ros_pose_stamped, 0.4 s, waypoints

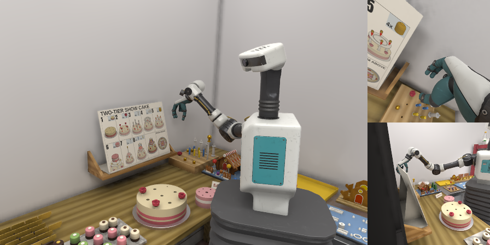R 494 -643 317, 5 -1 -100, 89 -46 5, 47, tips 15 16 125, 24 78 126, 6 78 125, -10 41 66, -22 40 59. Base. Camera 51 899 691, 25 -94 -25, -96 -27 4
pose: {position: {x: 0.4943, y: -0.6434, z: 0.3171}, orientation: {x: 0.854, y: 0.520, z: 0.018, w: 0.019}}
gripper: {position: 0.0467}
thumb: {thumb_x: 0.0150, thumb_y: 0.0161, thumb_z: 0.1245}
index: {index_x: 0.0241, index_y: 0.0776, index_z: 0.1257}
middle: {middle_x: 0.0061, middle_y: 0.0779, middle_z: 0.1255}
ring: {ring_x: -0.0100, ring_y: 0.0405, ring_z: 0.0663}
little: {little_x: -0.0216, little_y: 0.0396, little_z: 0.0593}
base: {forward: 0.0000, left: 0.0000, turn_left: 0.000}

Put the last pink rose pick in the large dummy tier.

pose: {position: {x: 0.5045, y: -0.7096, z: 0.1573}, orientation: {x: 0.886, y: 0.463, z: 0.015, w: 0.028}}
gripper: {position: 0.0469}
thumb: {thumb_x: 0.0152, thumb_y: 0.0158, thumb_z: 0.1245}
ring: {ring_x: -0.0100, ring_y: 0.0406, ring_z: 0.0655}
little: {little_x: -0.0216, little_y: 0.0396, little_z: 0.0591}
base: {forward: 0.0001, left: 0.0000, turn_left: 0.000}
